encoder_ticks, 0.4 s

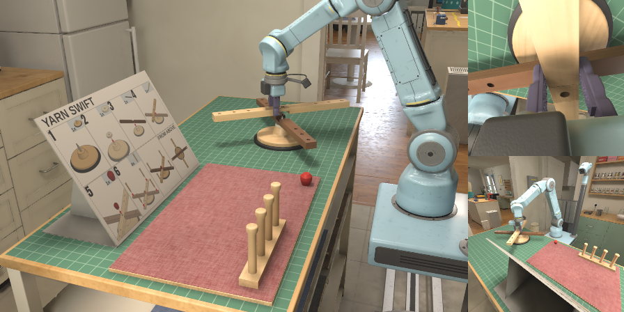R joints 7 20 -7 106 -14 64 -68, 506 -101 105, 0 0 -100, 58 -82 0, 32. Torso joints 454. Base. Camera 152 1213 551, 32 -86 -40, -94 -34 -2
2127,2271,1964,3255,1885,2776,1273,32,454,0,0,2048

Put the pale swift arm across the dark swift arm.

2127,2280,1965,3264,1892,2754,1280,0,454,0,0,2048
